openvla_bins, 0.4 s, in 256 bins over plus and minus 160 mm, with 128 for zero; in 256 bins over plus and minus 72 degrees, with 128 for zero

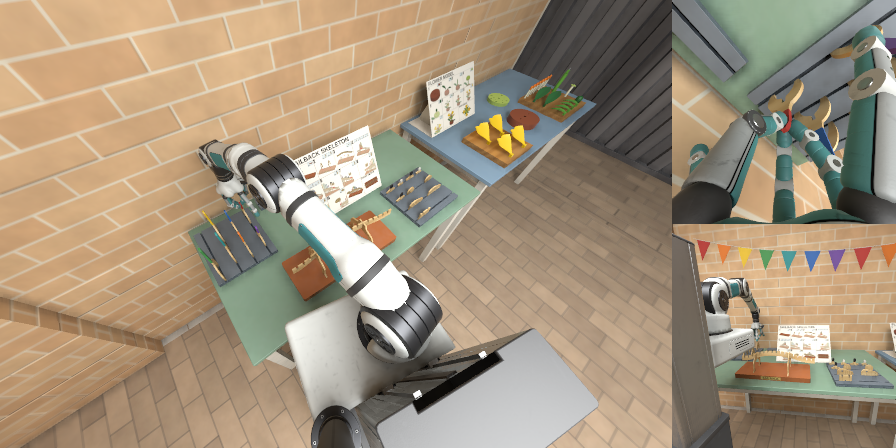R -393 -86 987, 0 56 83, -80 50 -34, 3, tips 0 -8 147, 97 -31 142, 7 9 147, -6 8 148, -100 -32 140. Base. Camera 913, 0 -56 -83

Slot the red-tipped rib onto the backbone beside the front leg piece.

163 133 98 128 128 128 0 128 128 128 127 128 129 128 128 128 128 128 128 128 128 128 128 128 128
